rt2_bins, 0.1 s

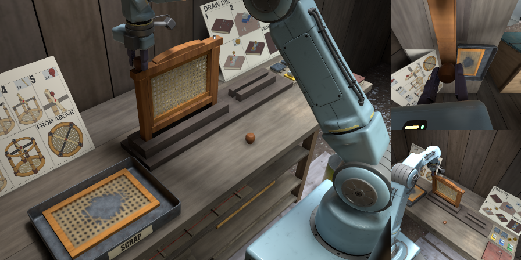R 622 143 307, 0 1 -100, -97 -23 0, 29. Base. Camera -98 618 779, 58 -52 -63, -67 -74 0

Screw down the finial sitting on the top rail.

0 128 130 128 128 129 87 253 128 128 128
